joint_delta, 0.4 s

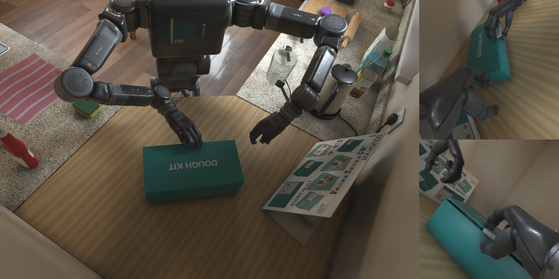R joints 81 36 -126 128 -33 -75 115, 424 -32 103, 65 31 -70, 63 30 71, 36, tips 15 22 124, 24 72 125, 7 73 125, -10 40 66, -22 40 59. L joints 103 58 -112 100 121 -49 -45, 452 214 143, 0 0 -100, -29 96 0, 44, tips 15 -17 124, 24 -76 126, 6 -76 125, -10 -40 66, -22 -39 59. Torso joints 393. Base. Camera 925 -196 988, -49 22 -85, 21 97 12

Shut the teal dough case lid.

R497501502498500504499499t499500500i500500500m499498500r500500500l500500500 L501500500500500499501499t500499500i500500500m500500500r500500500l501500499
